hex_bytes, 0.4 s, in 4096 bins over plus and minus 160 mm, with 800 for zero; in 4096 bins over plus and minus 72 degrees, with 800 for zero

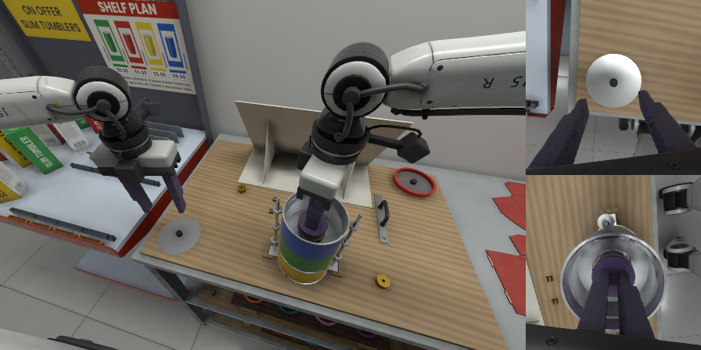R 97 348 230, 0 100 0, -50 0 -86, 12. L -222 391 293, 0 100 0, 100 0 0, 66. Base. Head 13 45. Camera 531, 0 71 71, 100 0 0

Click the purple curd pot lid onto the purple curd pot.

801800837800800800BF4800800800800800800890800800800800800
